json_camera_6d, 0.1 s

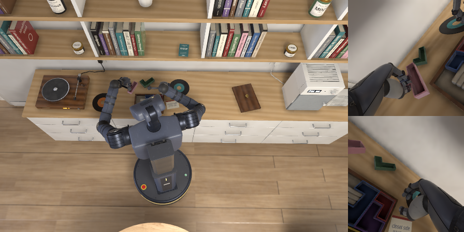R -88 -192 1988, 0 48 88, 2 -88 48, 25, tips 15 27 124, 23 67 125, 7 67 126, -10 40 66, -22 39 59. L -366 -232 2014, 1 39 92, -37 86 -36, 0, tips 15 -41 124, 24 -53 125, 7 -54 125, -10 -43 56, -22 -42 51. Base. Camera 1829, 0 -42 -91
{"right": {"position": [-0.088, -0.192, 1.988], "rotation": [-1.000, -0.023, 0.008, 0.024, -0.877, 0.479], "gripper": 0.025, "thumb": [0.015, 0.027, 0.124], "index": [0.023, 0.067, 0.125], "middle": [0.007, 0.067, 0.126], "ring": [-0.010, 0.040, 0.066], "little": [-0.022, 0.039, 0.059]}, "left": {"position": [-0.366, -0.232, 2.014], "rotation": [0.927, 0.340, -0.157, -0.374, 0.856, -0.358], "gripper": 0.000, "thumb": [0.015, -0.041, 0.124], "index": [0.024, -0.053, 0.125], "middle": [0.007, -0.054, 0.125], "ring": [-0.010, -0.043, 0.056], "little": [-0.022, -0.042, 0.051]}, "base": [0.000, 0.000, 0.000]}

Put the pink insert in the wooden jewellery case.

{"right": {"position": [-0.088, -0.192, 1.988], "rotation": [-1.000, -0.023, 0.008, 0.024, -0.878, 0.479], "gripper": 0.026, "thumb": [0.015, 0.027, 0.124], "index": [0.023, 0.067, 0.125], "middle": [0.007, 0.067, 0.126], "ring": [-0.010, 0.040, 0.066], "little": [-0.021, 0.039, 0.059]}, "left": {"position": [-0.349, -0.210, 2.004], "rotation": [0.853, 0.469, -0.230, -0.521, 0.791, -0.321], "gripper": 0.000, "thumb": [0.017, -0.057, 0.118], "index": [0.023, -0.046, 0.122], "middle": [0.006, -0.047, 0.121], "ring": [-0.010, -0.043, 0.056], "little": [-0.021, -0.041, 0.051]}, "base": [0.000, 0.000, 0.000]}
